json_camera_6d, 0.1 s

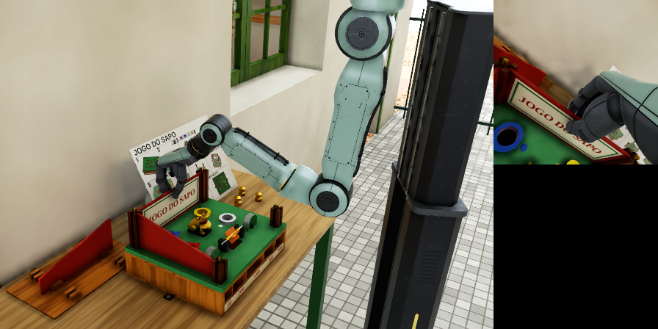R -221 81 1392, -10 88 46, -87 -31 39, 4, tips 20 42 149, 30 66 149, 8 65 150, -14 51 67. Base. Camera 857, 4 -91 -42
{"arm": {"position": [-0.221, 0.081, 1.392], "rotation": [-0.482, 0.364, -0.797, -0.870, -0.306, 0.386], "gripper": 0.004, "thumb": [0.020, 0.042, 0.149], "index": [0.030, 0.066, 0.149], "middle": [0.008, 0.065, 0.150], "ring": [-0.014, 0.051, 0.067]}, "base": [0.000, 0.000, 0.000]}

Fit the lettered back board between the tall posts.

{"arm": {"position": [-0.221, 0.081, 1.392], "rotation": [-0.482, 0.364, -0.797, -0.870, -0.306, 0.386], "gripper": 0.011, "thumb": [0.020, 0.037, 0.149], "index": [0.030, 0.072, 0.149], "middle": [0.008, 0.071, 0.150], "ring": [-0.014, 0.051, 0.068]}, "base": [0.000, 0.000, 0.000]}
